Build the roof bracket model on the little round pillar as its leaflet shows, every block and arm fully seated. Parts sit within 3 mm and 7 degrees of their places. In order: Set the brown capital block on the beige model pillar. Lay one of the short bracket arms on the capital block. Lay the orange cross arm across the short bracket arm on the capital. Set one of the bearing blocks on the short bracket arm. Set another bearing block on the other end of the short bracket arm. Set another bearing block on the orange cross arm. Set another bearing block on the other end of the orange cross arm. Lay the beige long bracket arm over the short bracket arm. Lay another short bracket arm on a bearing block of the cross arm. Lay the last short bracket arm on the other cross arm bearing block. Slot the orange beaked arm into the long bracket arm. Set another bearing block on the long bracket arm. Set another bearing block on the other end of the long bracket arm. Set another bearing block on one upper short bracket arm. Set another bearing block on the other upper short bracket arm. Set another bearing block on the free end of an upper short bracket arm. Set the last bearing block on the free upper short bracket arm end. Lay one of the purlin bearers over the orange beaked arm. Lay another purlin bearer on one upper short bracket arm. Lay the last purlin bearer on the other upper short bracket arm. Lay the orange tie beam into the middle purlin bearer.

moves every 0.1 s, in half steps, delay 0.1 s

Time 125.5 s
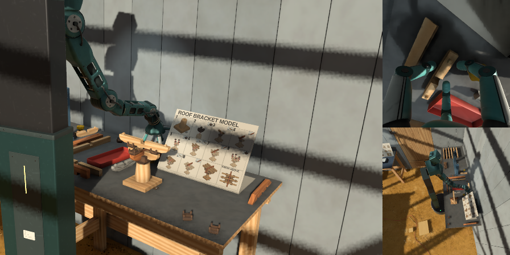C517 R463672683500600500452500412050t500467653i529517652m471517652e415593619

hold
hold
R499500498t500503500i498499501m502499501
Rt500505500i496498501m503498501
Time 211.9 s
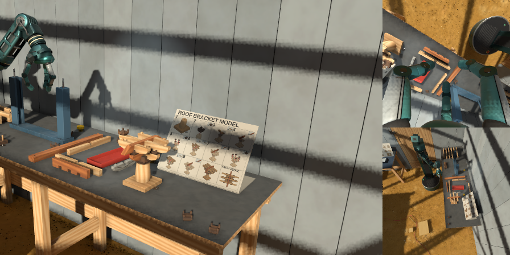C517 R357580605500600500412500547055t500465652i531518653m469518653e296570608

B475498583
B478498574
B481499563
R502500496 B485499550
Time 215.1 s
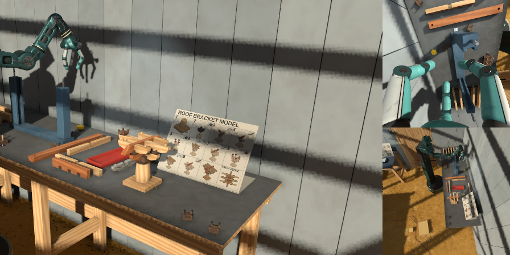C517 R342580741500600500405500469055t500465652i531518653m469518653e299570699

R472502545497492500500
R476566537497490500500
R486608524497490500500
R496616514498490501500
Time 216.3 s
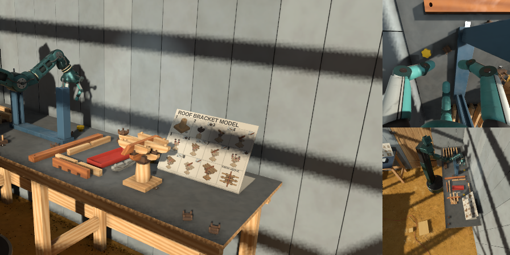C517 R337630750499600494413496451055t500465652i531518653m469518653e289598695

R500614500499490498500
R500612500499490498500
R499600498499492498500
R500578500500496500500
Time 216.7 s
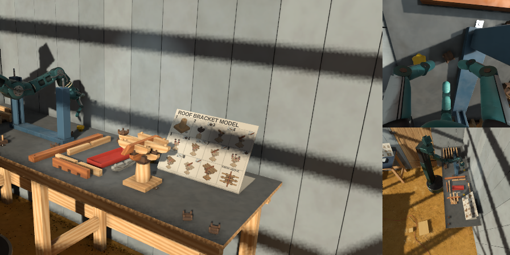C517 R337653750500600492416496445055t500465652i531518653m469518653e287606691

R500544500
hold
hold
hold
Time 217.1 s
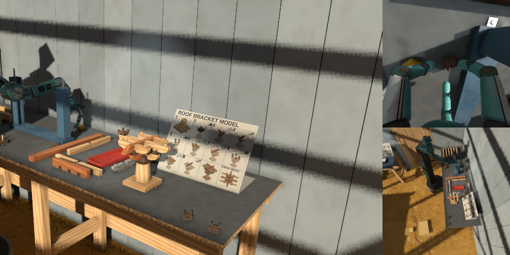C517 R337664750500600492417496444055t500465652i531518653m469518653e286608690

hold
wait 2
R502500499
hold
hold
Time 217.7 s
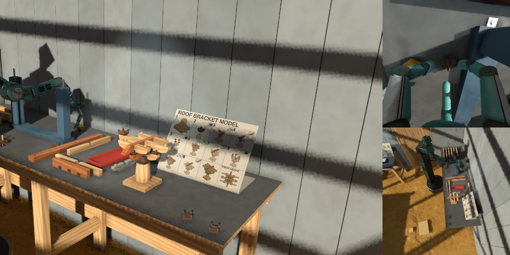C517 R337664750501600492417496444055t500465652i531518653m469518653e286608690

hold
R495514491506500501500t500502500i497498499m503498499
R492528483510502500500t500505499i493496498m507496498
R491542479511504501500t500501500i498499500m502499500
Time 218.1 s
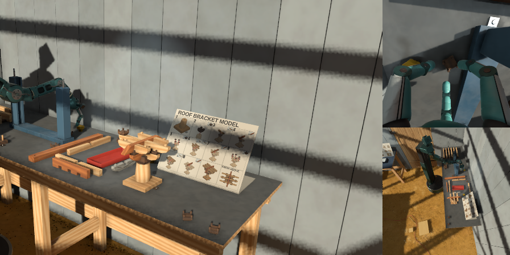C517 R336666749500600494417497444052t500466652i530517652m470517652e286609689

R496542488510502500500t500504499i495497499m505497499
R498542494506500501500t500499501i502501501m498501501
R499534498
R500520500
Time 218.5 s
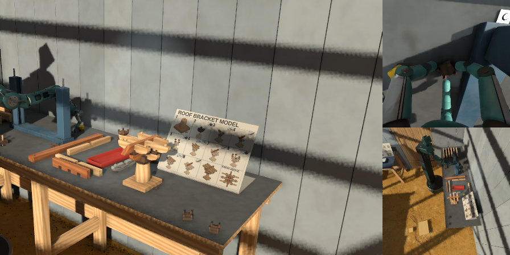C517 R336674747500600500417500445046t500468652i527516652m473515652e283617683

Rt500499500
hold
hold
Rt500506500i495497500m504497500
Rt500505500
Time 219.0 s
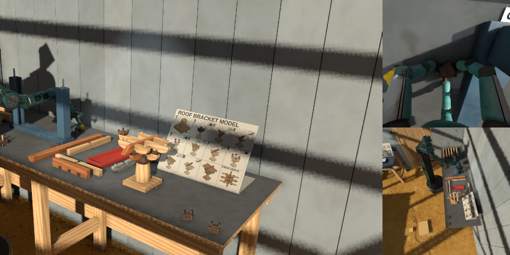C517 R336676747500600500417500445050t500467653i529517653m471516652e284617683

Rt500505500m504497500
Rt500505500i495497500m504497500
Rt500505500i495497500m505497500
Rt500500499i495497500m500500499
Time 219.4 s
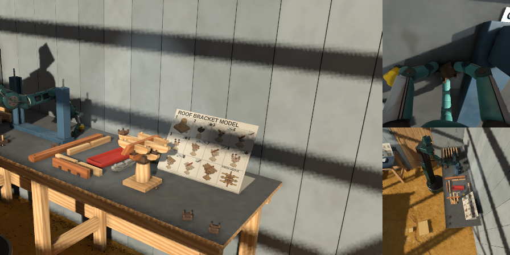C517 R336676747500600500417500445038t500473653i523513653m476514653e284617683

Rt500503499i498499499m503498499
Rt500507498i494497497m508495497
hold
Rm508495497
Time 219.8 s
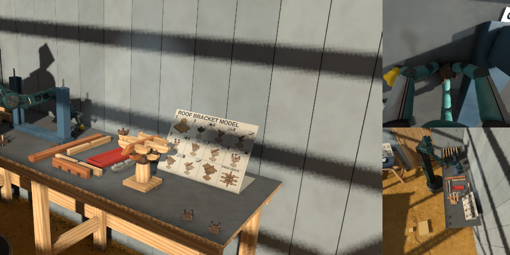C517 R336676747500600500417500445034t500474653i520511652m476514653e284617683

Rt500506498
hold
R500486500i497498499m507495498
R500460500
R500438500m507495497
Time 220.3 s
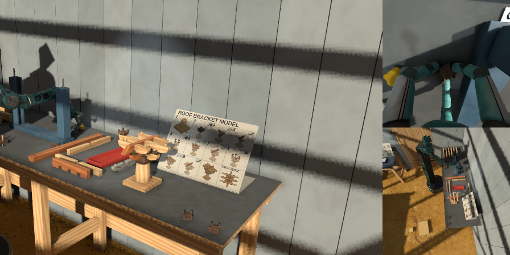C517 R336675747500600500417500445034t500474653i520511652m476514653e283617683

R500432500
R500446500m507494497
R500472500m507494497
Rm507494497
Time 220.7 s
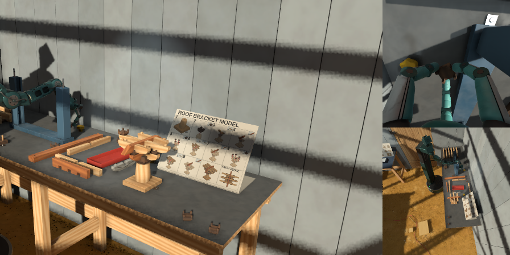C517 R336663747500600500417500445034t500474653i520511652m476514653e284616684

Rm506494497
Rm506494497
R500480500m506494497
R500444500m506494498
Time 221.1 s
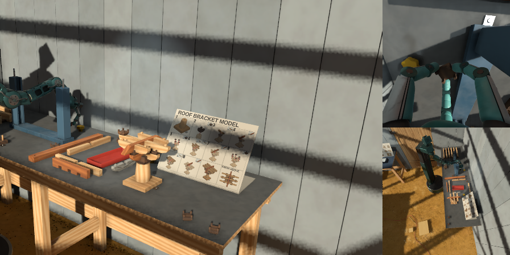C517 R335662747500600500417500445034t500474653i520511652m476514653e284616684

R501412502m506494498
R500394500i497499499m506494498
R500390500m506494497
R500388500m506494497
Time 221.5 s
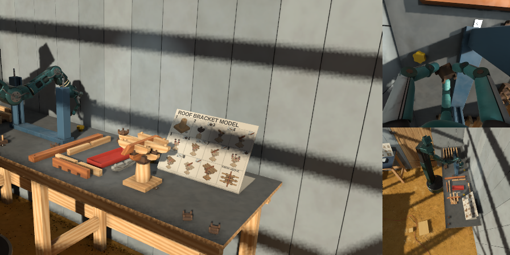C517 R336644747500600500417500445034t500474653i520511652m476514653e286612686

R500388500m506494497
R500388500i498499499m506494497
R500388500m506494497
R500388500m506493497
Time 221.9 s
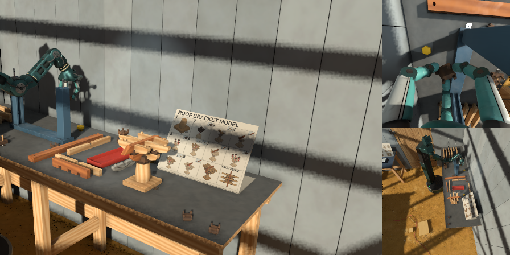C517 R336621747500600500417500445034t500474653i520512652m476514653e290602692

R500388500m506493497
R500390500m506493497
R500388500m506493497
R500390500m506493497
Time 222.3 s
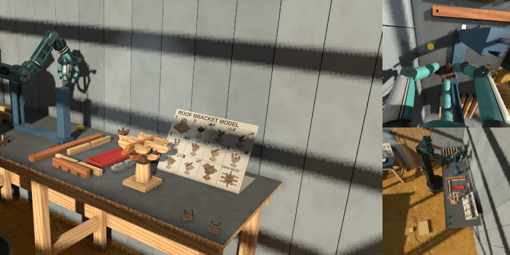C517 R336598747500600500417500445034t500474653i520512652m476514652e293588697

R500398500m506493497
R500414500m506493497
R500442500m506493497
R500472500i498499499m506493497
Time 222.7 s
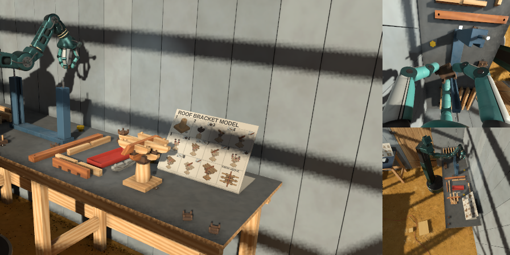C517 R336579747500600500417500445034t500474653i520512652m476514652e296571701

Rm506493497
Rm506493497
Rm506493497
Rm506493497 B498500496
Rm506493497 B493500486
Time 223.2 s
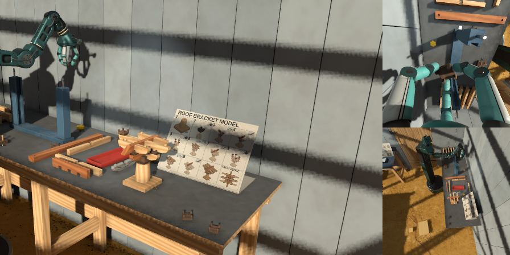C517 R336577747500600500417500445035t500474653i520512652m476514652e296568701

Rm506493497 B485500470
R499498496m506493497 B476501453
R498496491m506493497 B469502437
Rm506493497 B464503426
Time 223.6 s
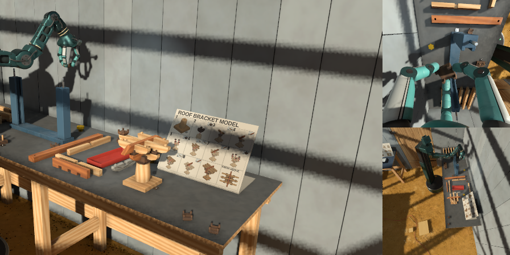C517 R339577739500600499414500450035t500474653i520512652m476514652e296568695

R501498494500502500500m506493497 B461503419
Rm506493497 B460504418
Rm506493497 B460504418
Rm506493497 B462504424
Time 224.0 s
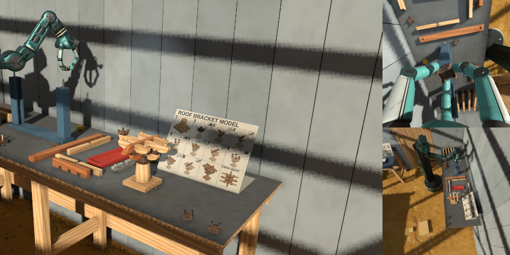C517 R347577706500600500405500469035t500474653i520512652m476514652e296568673

Rm506493497 B466503435
Rt500507497m506493497 B472503446
R501502504m506493497 B479502460
Ri498500500m506493498 B487502477
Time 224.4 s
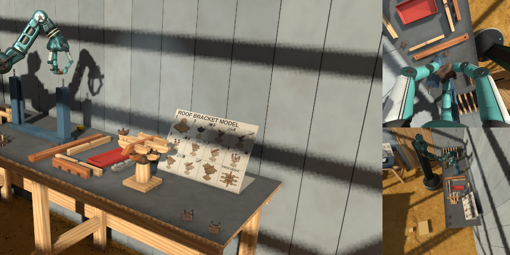C517 R348577676500600500401500488034t500474653i520512652m476514652e292568653

R502502506m506493498 B496501492
R502502506m506493497 B505501493
Rt500506498i498499499m506493497 B514501483
Ri498500499m506493497 B522501468
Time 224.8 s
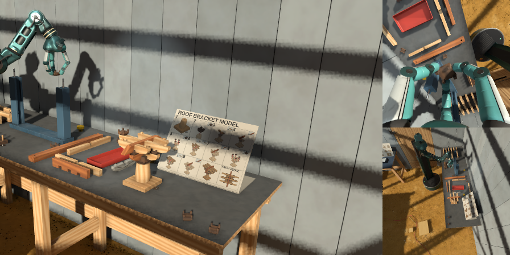C517 R348576669500600500400500493035t500474652i520512652m476514653e292568649

R506502495i498500499m506493497 B529500454
R507502492i498500499m506493497 B536499442
Ri498500500m506493497 B542498434
Ri498500500m506493497 B547498427
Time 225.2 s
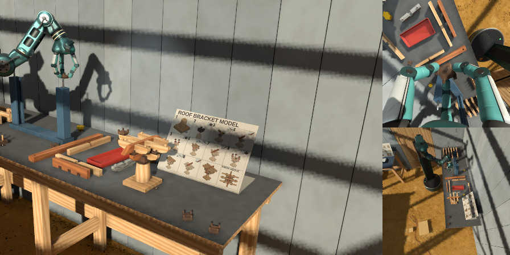C517 R365577652500600499400500504035t500474652i520512652m476514653e306568638

Ri498500500m506493497 B551497421
Ri497500499m506493497 B555496415
R501500494i497500499m506493497 B557496412
Ri497500499m506493497 B556496413
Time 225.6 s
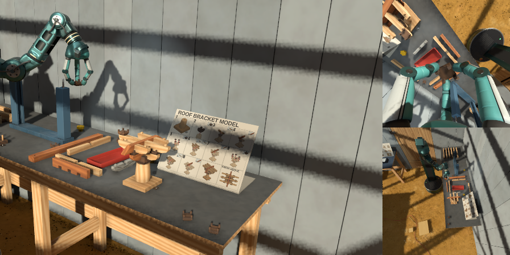C517 R390577615500600500403500524035t500474652i521512652m476514653e330568612

Ri498500499m506493497 B556495413
Ri498500499m506493497 B554495415
Ri498500499m506493497 B551496422
Ri498500500m506493497 B546496431
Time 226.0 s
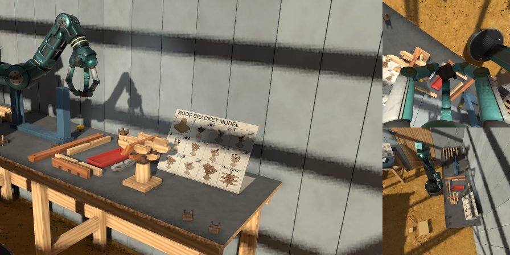C517 R409577566499600500412500547035t500474652i520512652m476514653e349568579

R497498502i498500500m506493497 B541497439
Ri497500500m506493497 B535498449
R497498505i497500499m506493497 B528498461
R499498506i497500499m506493497 B520499470
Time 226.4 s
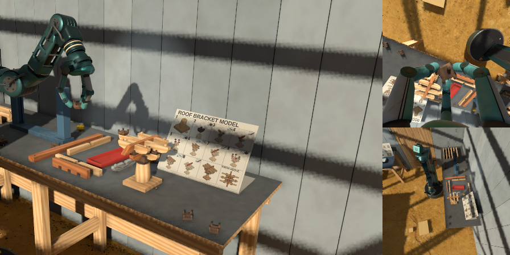C517 R415577528499600500421499562035t500474652i521512652m476514653e358568551

Ri498500499m506493497 B511499484
R499496508499498498500i498500499m506493497 B506499495
Ri498500499m506493497 B507499502
Ri497500499m506493497 B514499506
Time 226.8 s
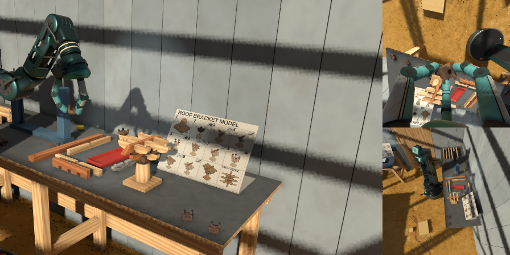C517 R416577515500600500425500566035t500474652i520512652m476514653e361568542

Ri497500500m506493497 B524499509
Ri498500500m506493497 B534500513
Ri497500499m506493497 B543500517
Ri497500499m506493497 B551500519
